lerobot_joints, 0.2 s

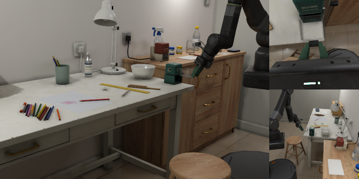R joints -42 46 125 -104 27 -18, 414 208 823, 48 -16 -86, -32 -95 0, 27. Torso joints 454. Camera -15 1974 1185, 40 -88 -25, -91 -42 3
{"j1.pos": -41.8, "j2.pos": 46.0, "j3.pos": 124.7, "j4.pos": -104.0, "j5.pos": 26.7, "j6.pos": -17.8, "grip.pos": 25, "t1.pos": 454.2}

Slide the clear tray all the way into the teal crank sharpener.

{"j1.pos": -39.2, "j2.pos": 48.6, "j3.pos": 123.4, "j4.pos": -107.7, "j5.pos": 23.6, "j6.pos": -16.7, "grip.pos": 0, "t1.pos": 454.2}
